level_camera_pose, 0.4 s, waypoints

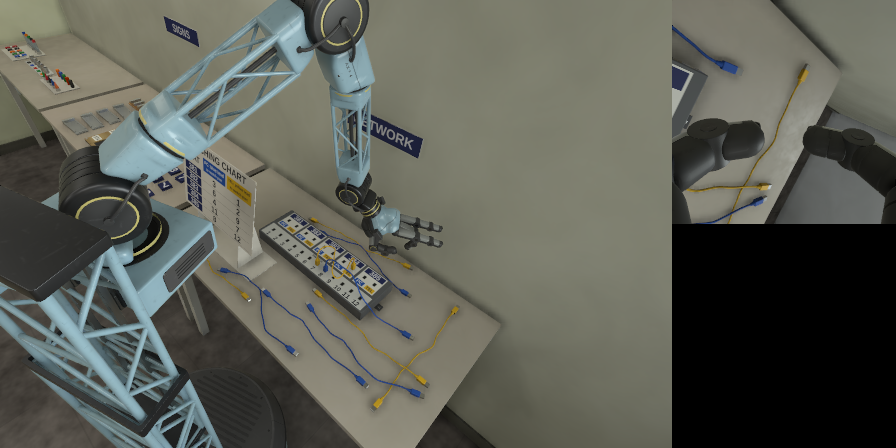R 253 831 776, 61 79 -8, 77 -61 -16, 27, tips 0 -26 158, 30 125 157, 0 24 160, -30 124 157. Base. Camera 1050, 4 69 73, 100 -6 0
R563708444561579492577439484027t500500500i500500500m500500500r500500500 B500500500

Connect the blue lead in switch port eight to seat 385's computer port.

R567716430547588499586455523027m500499500
